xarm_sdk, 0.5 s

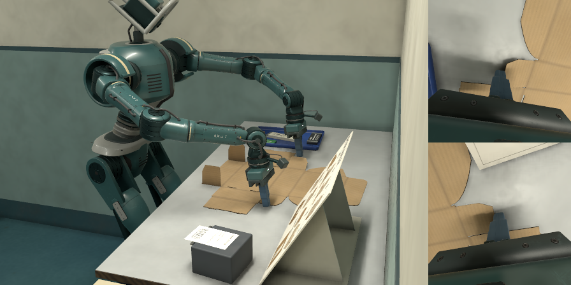R 617 -210 14, 18 0 -98, 5 -100 1, 0. L 595 188 33, 18 -8 -98, 4 -100 9, 0. Base. Camera 1123 -1504 699, -44 83 -33, 89 46 -3
right.set_servo_cartesian([616.6, -209.9, 13.6, 179.3, -10.2, 3.2])
right.set_gripper_position(0)
left.set_servo_cartesian([594.8, 187.8, 33.0, 174.8, -10.1, 3.2])
left.set_gripper_position(0)
base.move(0.0, 0.0, 0.0)

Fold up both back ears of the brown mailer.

right.set_servo_cartesian([616.0, -207.3, 12.6, 179.7, -10.2, 3.3])
left.set_servo_cartesian([596.2, 169.8, 58.0, 152.7, -10.5, 3.1])
left.set_gripper_position(2)
base.move(0.1, 0.1, 0.0)
